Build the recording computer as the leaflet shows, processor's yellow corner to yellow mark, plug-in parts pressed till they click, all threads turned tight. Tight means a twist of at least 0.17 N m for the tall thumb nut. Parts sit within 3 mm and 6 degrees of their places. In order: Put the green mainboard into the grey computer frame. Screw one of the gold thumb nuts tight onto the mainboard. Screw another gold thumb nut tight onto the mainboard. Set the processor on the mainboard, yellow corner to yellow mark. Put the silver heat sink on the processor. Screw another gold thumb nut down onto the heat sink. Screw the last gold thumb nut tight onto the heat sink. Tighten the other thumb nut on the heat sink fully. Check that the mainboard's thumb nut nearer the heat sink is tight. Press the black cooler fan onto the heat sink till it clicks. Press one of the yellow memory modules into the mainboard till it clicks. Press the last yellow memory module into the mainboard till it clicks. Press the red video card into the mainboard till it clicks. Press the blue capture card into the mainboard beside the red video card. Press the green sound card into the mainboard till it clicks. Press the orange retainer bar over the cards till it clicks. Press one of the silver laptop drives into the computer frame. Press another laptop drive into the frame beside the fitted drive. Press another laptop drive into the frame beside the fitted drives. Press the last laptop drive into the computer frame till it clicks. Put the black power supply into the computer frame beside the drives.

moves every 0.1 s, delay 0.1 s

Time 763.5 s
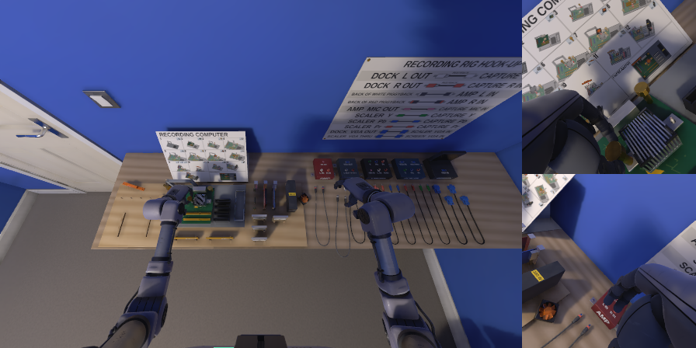C566 R583669303500600500474500596062t515508624i524585625m505585625r489540566l473538559e594643202 L410709311499600499476499403009t516470624i522437625m505456563r488457556l472460551e421649209 E500566

L499500501500561499500
L500500501500562499500
L500500501500562499500
L500500501500562499500
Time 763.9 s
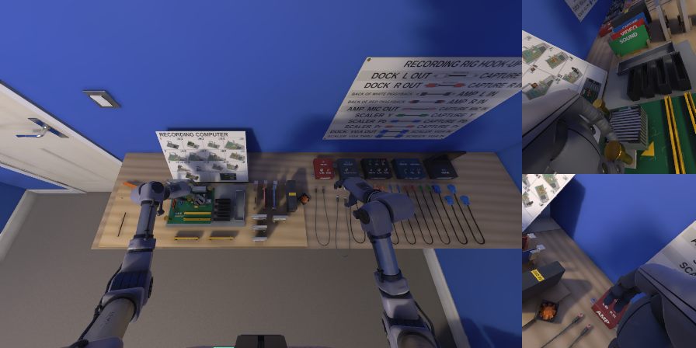C566 R583669303500600500474500596062t515508624i524585625m505585625r489540566l473538559e594643202 L410709312499600500416499446008t516469624i522436625m505456563r488457556l472460551e410642226 E500566

L501500501499560499500t500490497i499513496
L501499500499542499500t500496499i499506499
L501499500499517500500t500501500i500501500
L499500500499484501500i500499500
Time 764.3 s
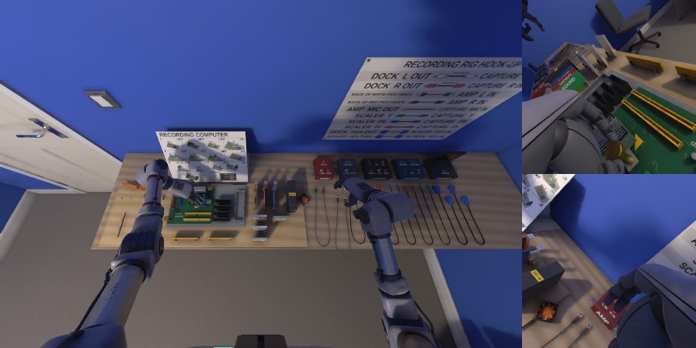C566 R583669303500600500474500596062t515508624i524585625m505585625r489540566l473538559e594643202 L411709312501600501403501524009t515470624i522435626m505456563r488457556l472460551e416633252 E500566

L498501500499457501500t500501500
L497501498500443500500i500500499
L499500499501438500500t500503500i500499499
L499499500501438500500
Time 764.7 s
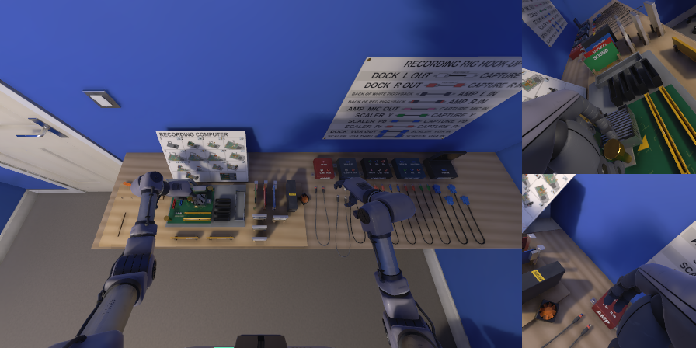C566 R583669303500600500474500596062t515508624i524585625m505585625r489540566l473538559e594643202 L410709312499600499406499465012t515471624i522432625m505456563r488457556l472460551e411639237 E500566

L500499499502438499500
L500500498502439499500
L501500498502441500500m500500501r500500501
L501499499502441501500t500501500m500501503r500501503l500501502
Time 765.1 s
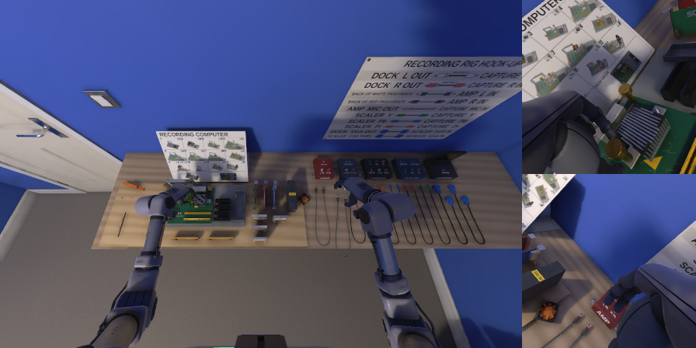C566 R583669303500600500474500596062t515508624i524585625m505585625r489540566l473538559e594643203 L409709311500600498468499405015t515473624i522432625m505456563r488457556l472460551e414646214 E500566

L501499499501442501500
L501499499501441501500t500502500m500501506r500501505l500501504
L502500499500440502500i500500501m500500506r500501505l500501505
L503500500500439502500m500500506r500501505l500501505
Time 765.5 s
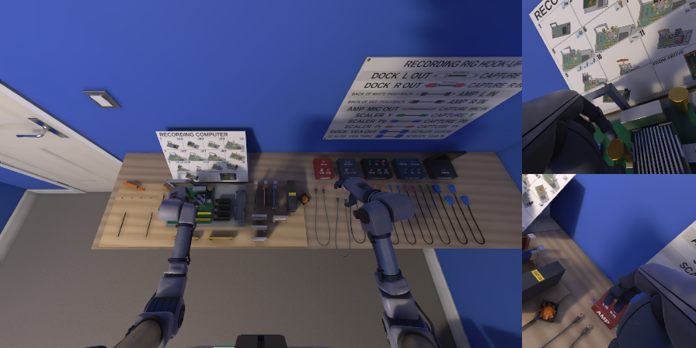C566 R583669303500600500474500596062t515508624i524585625m505585625r489540566l473538559e594643202 L409709311501600499540499408015t515474624i522432625m505457567r488459559l473461553e432651209 E500566

L503499501500440502500i500499500m500499505r500501505l500501504
L502499500500439502500t500497501i500503500
L502499500500438502500i499505500m500500501
L502498501500454502500t500496500
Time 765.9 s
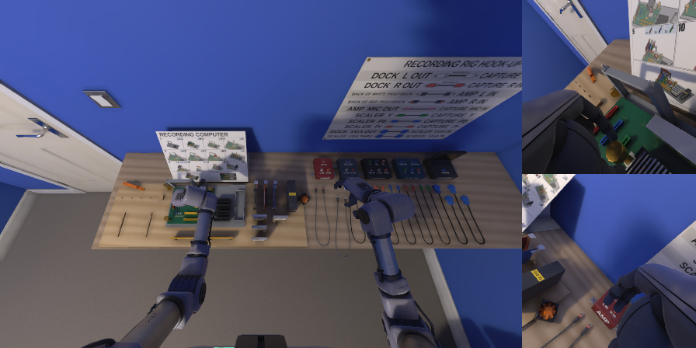C566 R583669303500600500474500596062t515508624i524585625m505585625r489540566l473538559e594643202 L410709310501600500599499483014t515474624i522433626m505456574r489460566l473463559e446650223 E500566

L501498501499477501500t500494500i499506500
L500500499499510500500t500499500i499506500
L498501500499538500500t501497499i500504499
L498501499499555500500t501491497i499509496m500500498r500500498l500499499
